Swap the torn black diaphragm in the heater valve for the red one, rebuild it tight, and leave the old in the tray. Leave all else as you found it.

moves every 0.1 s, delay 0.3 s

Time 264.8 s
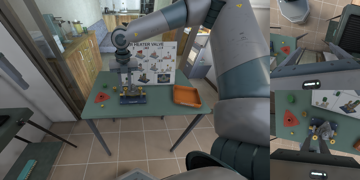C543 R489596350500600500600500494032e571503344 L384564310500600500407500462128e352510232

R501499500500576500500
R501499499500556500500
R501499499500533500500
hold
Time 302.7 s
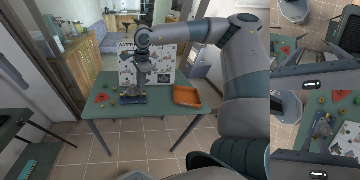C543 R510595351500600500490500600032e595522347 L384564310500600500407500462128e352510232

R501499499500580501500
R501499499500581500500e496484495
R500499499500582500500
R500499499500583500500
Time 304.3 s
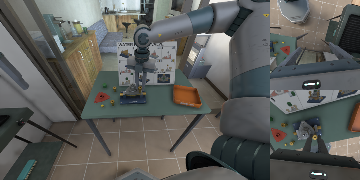C543 R510595351500600500599500488023e594513343 L384564310500600500407500462128e352510232

R500499499500419500500
R501499499501420500500
R500499499501421500500e500514506
R501498499500421500500
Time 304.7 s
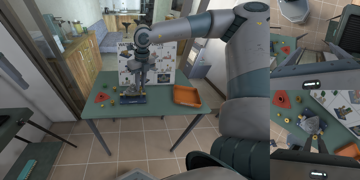C543 R510595351500600500572500569023e595518345 L384564310500600500407500462128e352510232

R500498499500421500500
R501498499500421500500e499514505
R501499499500421500500
R501499500500421500500e499512504
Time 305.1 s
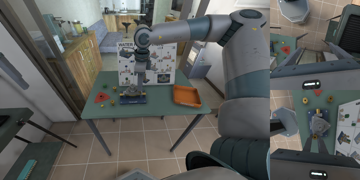C543 R510595351500600500495500600023e595523347 L384564310500600500407500462128e352510232

R501499499500422499500
R500498500500422500500
R500498499500422499500e498512505
R500499499500421500500
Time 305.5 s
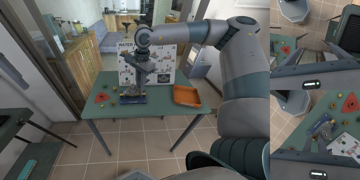C543 R510595351500600500422500563023e596526348 L384564310500600500407500462128e352510232

R501499499500421500500e498509503
R501499499500421500500
R501499499500421500500
R500498499501421500500
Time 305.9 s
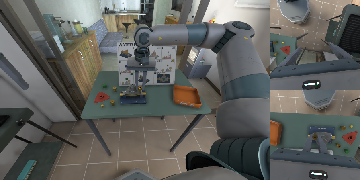C543 R510595351500600500401500484023e595530349 L384564310500600500407500462128e352510232

R500498499501432500500e497508503
R500499499501454500500
hold
R501499499
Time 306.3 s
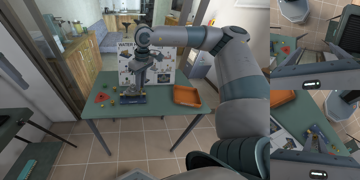C543 R510595351500600500445500416023e595534350 L384564310500600500407500462128e352510232

hold
hold
hold
R500493499500502500500
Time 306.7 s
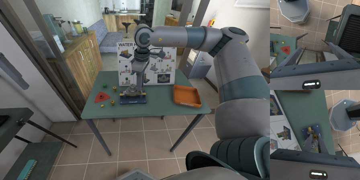C543 R510595351500600501464500407023e595534350 L384564310500600500407500462128e352510232

R501488499500505499500
R502483499500511499500
R504483498500517500500
R514489496500524500500
R526499494500530500500
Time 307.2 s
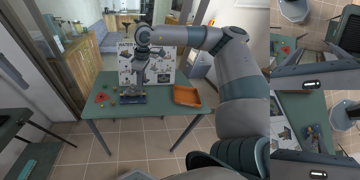C543 R510592351500600500460501408023e595533350 L384564310500600500407500462128e352510232

R541511492500534500500
R551522491500536500500
R557530489499536500500e556519474
R559535488499536500500
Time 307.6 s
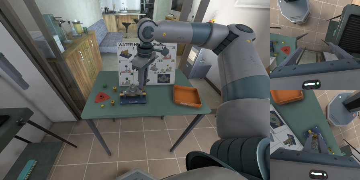C543 R516591350500600501435501424023e601532347 L384564310500600500407500462128e352510232

R556536489500536500500
R551536490500536500500
R540531492500536500500
R529525493500534500500
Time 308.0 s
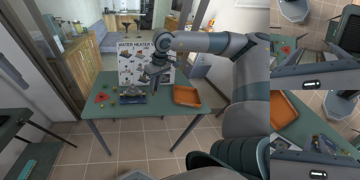C543 R534601347500600500411500454023e618539338 L384564310500600500407500462128e352510232

R517518495500530500500
R508513497500525499500
R503509498500516500500
R500506499500509500500
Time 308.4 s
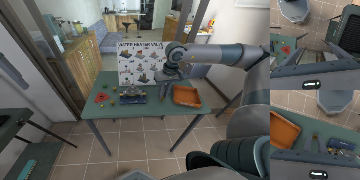C543 R544610345500600500401500490023e628545331 L384564310500600500407500462128e352510232

R500503499
hold
hold
hold
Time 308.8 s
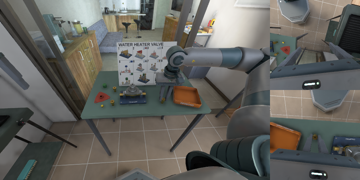C543 R545613345500600500400500504023e629546331 L384564310500600500407500462128e352510232

R500499499
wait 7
R500499499500500500510
R500499499500500500509
hold
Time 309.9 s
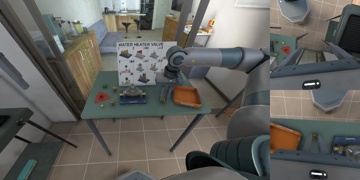C543 R545613344500600500400500504023e629546331 L384564310500600500407500462128e352510232

hold
R500497499
R500490499
R498481500500499500513
R490468502
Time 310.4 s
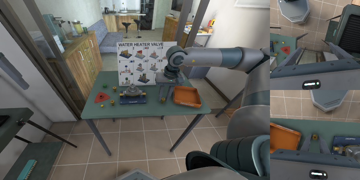C543 R545613344500600500400500504032e629546331 L384564310500600500407500462128e352510232

R479460504500498500500
R464457508
R451460511500498500500e451471531
R441465514500498500500e441470534
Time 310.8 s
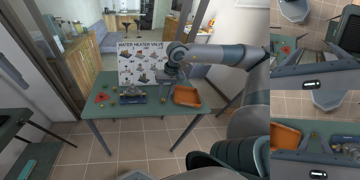C543 R543605345500600500400500503045e627543333 L384564310500600500407500462128e352510232

R436470515500498500500e436472533
R433475516501498500500e433476531
R433480516501498500500e433481528
R435485515501498500500e435485524
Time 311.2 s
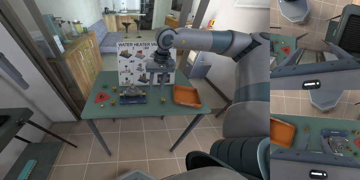C543 R527593349500600500400500501045e611534342 L384564310500600500407500462128e352510232

R442492513500498501500e442490519
R457502510500498501500
R473512506500497501500
R487521503
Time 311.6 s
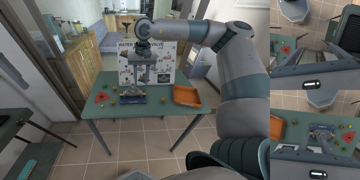C543 R507588354501600500400501499045e591528350 L384564310500600500407500462128e352510232

R496524501501498501500
R500522500501498501500
R501518499
R501511499
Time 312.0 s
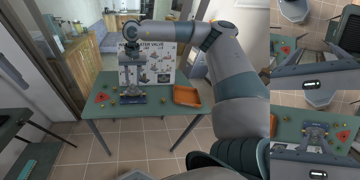C543 R500593356501600500400501497045e584530353 L384564310500600500407500462128e352510232

R500506499500499500500
hold
hold
hold
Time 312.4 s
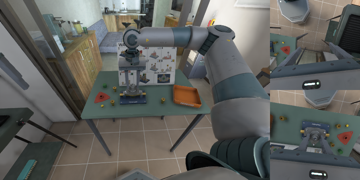C543 R500598356500600500400500495045e585533353 L384564310500600500407500462128e352510232

R501499500500500500460
R501499500500500500460
R501499499500500500460
R501499499500500500490
R501499499500500500490
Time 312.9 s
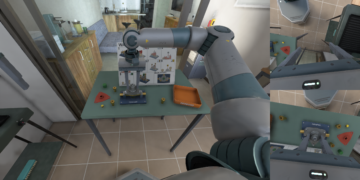C543 R499598356500600500400500495032e584533354 L384564310500600500407500462128e352510232

R501499499500500500490
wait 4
R501494499
R501489499
R501484499
R501481499
R501477499
